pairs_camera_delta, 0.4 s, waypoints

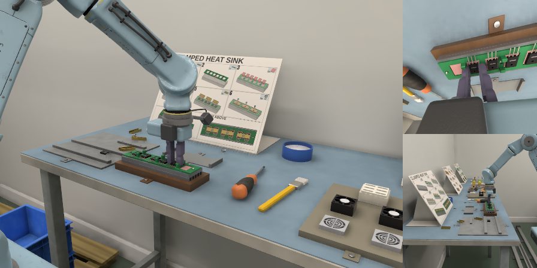R -55 61 815, -1 96 29, -83 -17 53, 15. Base. Camera 335, 2 -96 -28

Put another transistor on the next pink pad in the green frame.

position x=+0 y=+1 z=+0 rotation rx=+0.0 ry=+0.0 rz=+0.0 grip=+15 | base forward=+0 left=+0 turn_left=+0.0
